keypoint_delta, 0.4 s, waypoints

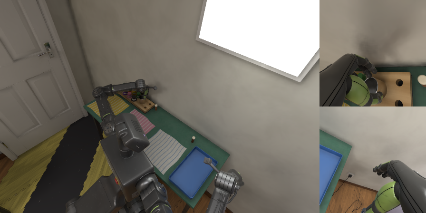R 345 821 307, 0 100 0, 83 0 56, 96, tips 15 -12 123, 21 106 124, 4 106 125, -13 107 122, -28 104 102. L -68 960 1038, -1 100 0, -14 -1 -99, 42, tips 15 -19 125, 24 -76 126, 6 -75 126, -10 -40 66, -21 -39 60. Base. Camera 1076, 3 72 69, 100 -5 0

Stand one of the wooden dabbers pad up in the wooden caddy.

R500500500 L546502476505500508499500490t500497499i500505499m500504499r500500500l500499500 B500500500
